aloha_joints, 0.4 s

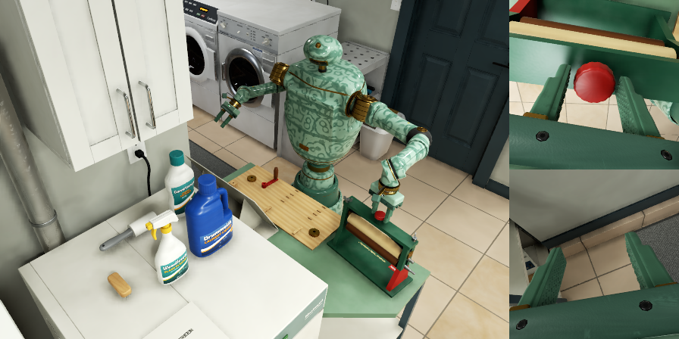R joints -51 19 50 127 -129 46 -29, 240 -531 875, 74 -16 -65, -21 -98 1, 62. L joints 113 76 -99 73 -129 121 -56, 451 580 1063, 0 -1 -100, -20 -98 1, 47. Torso joints 328. Base. Camera 1542 1003 2098, -57 -55 -61, -70 71 1
[1.979, 1.325, -1.723, 1.276, -2.256, 2.109, -0.972, 0.43, -0.898, 0.332, 0.875, 2.209, -2.257, 0.794, -0.506, 0.56, 0.328, 0.000, 0.000, 0.000]

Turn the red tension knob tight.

[1.902, 1.324, -1.623, 1.273, -2.304, 2.143, -0.150, 0.43, -0.898, 0.332, 0.874, 2.208, -2.257, 0.794, -0.507, 0.56, 0.328, 0.000, 0.000, 0.000]
